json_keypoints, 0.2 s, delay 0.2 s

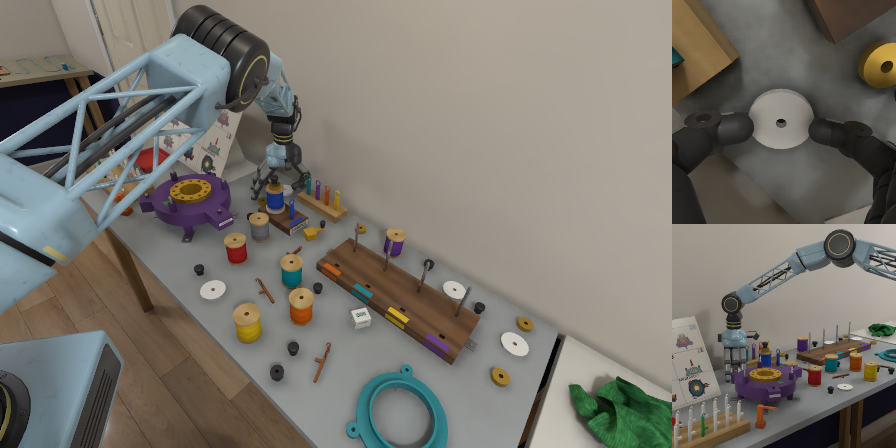R 843 -403 17, 0 1 -100, -1 100 1, 44, tips 0 -37 159, 30 101 173, 0 30 160, -30 101 174. Base. Camera -113 -321 645, 75 -22 -63, -22 -97 8
{"arm": {"points": [842.7, -403.9, 136.8, 843.3, -434.9, 16.5, 842.7, -370.7, 17.1], "thumb": [0.0, -37.0, 159.2], "index": [30.3, 101.1, 173.5], "middle": [0.0, 30.5, 159.7], "ring": [-30.3, 100.7, 173.5]}, "base": [0.0, 0.0, 0.000]}

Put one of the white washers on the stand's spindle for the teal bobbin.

{"arm": {"points": [840.5, -403.6, 209.4, 841.0, -427.5, 89.3, 840.6, -378.4, 89.6], "thumb": [0.0, -29.1, 156.2], "index": [30.3, 94.5, 176.5], "middle": [0.0, 18.4, 155.6], "ring": [-30.3, 94.8, 175.9]}, "base": [-0.1, 0.0, 0.000]}
